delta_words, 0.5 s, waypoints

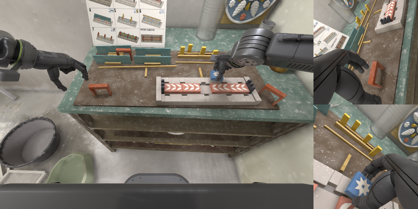R 242 365 392, 0 100 1, 18 -1 98, 40, tips 13 11 104, 20 64 105, 5 63 105, -8 33 49, -18 33 44. L -260 303 289, 0 100 0, -71 0 -71, 56, tips 13 -5 105, 20 -73 105, 5 -73 105, -8 -34 56, -18 -33 50. Base. Head 0 56. Camera 1183, 0 83 56, 100 0 0

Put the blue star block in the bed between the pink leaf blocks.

R left 44 down 7 near 40 ccw 10 close 15t501513498i500494499m500493498r500501499l500501499 Lt500500500i500500500m500500500r500500500l501500499 B500500500
